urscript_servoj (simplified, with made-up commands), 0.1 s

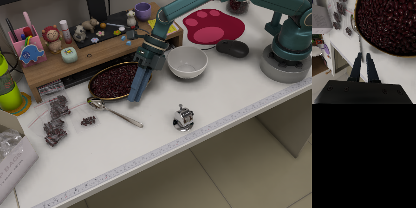R joints 17 58 55 39 42 -149, 490 -80 45, 58 26 -77, -75 -21 -63, 14. Camera 695 451 670, -30 -58 -76, -88 47 -2
servoj([0.2970, 1.0189, 0.9682, 0.6883, 0.7275, -2.6007])
rq_move(210)

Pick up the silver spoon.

servoj([0.1700, 0.9966, 1.0004, 0.3846, 0.6196, -2.3637])
